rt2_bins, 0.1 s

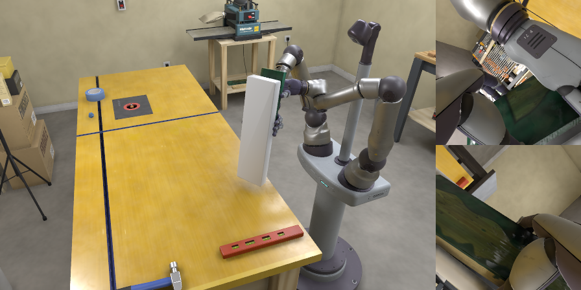R 511 58 285, 82 55 15, -54 83 -9, 106, tips 29 -11 135, 30 127 130, 5 123 133, -18 122 129. L 443 16 398, 83 51 25, -53 85 3, 93, tips 20 4 138, 27 -105 138, 5 -105 138, -17 -105 134. Camera 1076 1099 958, -29 -78 -55, -93 36 -2

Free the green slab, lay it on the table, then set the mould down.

0 128 128 126 124 134 128 4 129 128 128 128 128 128 128 128 128 128 128 128 129 128 147 124 135 128 66 127 128 128 129 128 128 128 128 128 128 128 128
